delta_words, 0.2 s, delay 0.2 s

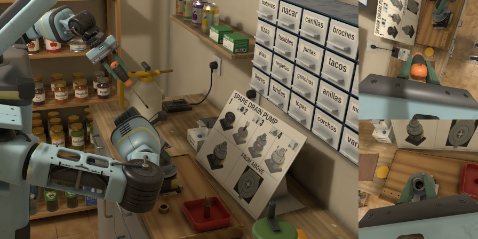R -27 723 1290, 46 76 45, 71 0 -71, 29. L -188 531 1530, 62 77 -13, -76 56 -32, 32. Base. Camera 877, 1 42 91, 100 -3 0

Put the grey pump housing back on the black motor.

R left 1 down 4 near 1 close 29 L right 0 tipaway 0 close 32 B500500500
